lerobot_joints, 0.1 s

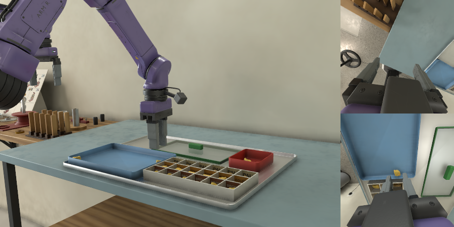R joints 156 19 -25 110 3 -47 -91, 422 -453 72, 0 -1 -100, 98 -18 0, 31. L joints 136 -9 28 56 16 -97 57, 585 38 230, 0 0 -100, 0 -100 0, 94. Torso joints 683. Base. Camera -494 -815 327, 93 33 -17, 33 -94 -3
{"right_j1.pos": 156.1, "right_j2.pos": 18.6, "right_j3.pos": -24.8, "right_j4.pos": 110.0, "right_j5.pos": 3.4, "right_j6.pos": -47.4, "right_j7.pos": -90.7, "right_grip.pos": 33, "left_j1.pos": 135.9, "left_j2.pos": -8.6, "left_j3.pos": 27.6, "left_j4.pos": 56.4, "left_j5.pos": 16.0, "left_j6.pos": -96.7, "left_j7.pos": 57.4, "left_grip.pos": 100, "t1.pos": 683.3, "forward.pos": 0.0, "left.pos": 0.0, "turn_left.pos": 0.0}

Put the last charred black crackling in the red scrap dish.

{"right_j1.pos": 155.6, "right_j2.pos": 18.8, "right_j3.pos": -24.8, "right_j4.pos": 110.0, "right_j5.pos": 3.5, "right_j6.pos": -46.8, "right_j7.pos": -90.4, "right_grip.pos": 33, "left_j1.pos": 135.9, "left_j2.pos": -8.6, "left_j3.pos": 27.6, "left_j4.pos": 56.4, "left_j5.pos": 16.0, "left_j6.pos": -96.7, "left_j7.pos": 57.4, "left_grip.pos": 100, "t1.pos": 683.3, "forward.pos": 0.0, "left.pos": 0.0, "turn_left.pos": 0.0}
